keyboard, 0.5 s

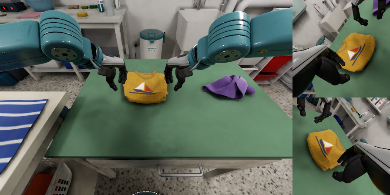R 100 284 318, 0 100 1, -42 -1 91, 29, tips 15 25 124, 21 69 125, 4 69 125. L -104 283 317, 0 100 0, -42 0 -91, 28, tips 15 -25 124, 21 -68 126, 4 -68 125. Base. Head 0 49. Camera 1217, 0 75 66, 100 0 0

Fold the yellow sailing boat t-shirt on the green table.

R> d7 f12 w66 k1 e5 z3 L> a10 f13 w72 q5 z4
